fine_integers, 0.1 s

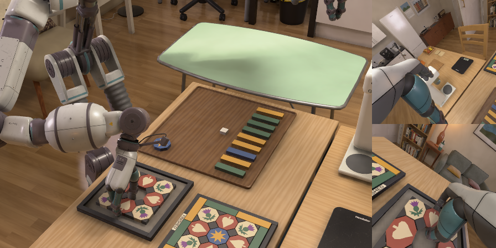R 628 -324 31, 0 0 -100, 35 -93 0, 35, tips 21 20 153, 21 94 154, 9 55 79. L 740 325 499, 0 0 -100, -100 0 0, 119, tips 22 14 152, 30 -130 154, 6 -130 154. Camera 1594 -889 1135, -62 52 -59, 65 76 -1
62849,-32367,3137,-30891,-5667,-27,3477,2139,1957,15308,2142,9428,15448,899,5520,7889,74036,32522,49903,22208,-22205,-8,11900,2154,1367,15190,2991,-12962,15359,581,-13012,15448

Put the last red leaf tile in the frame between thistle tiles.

62837,-32368,3148,-30893,-5666,-24,3882,2123,1620,15313,2134,9745,15453,899,5522,7880,74034,32526,49906,22206,-22205,-9,11900,2154,1367,15190,2991,-12962,15359,581,-13012,15448
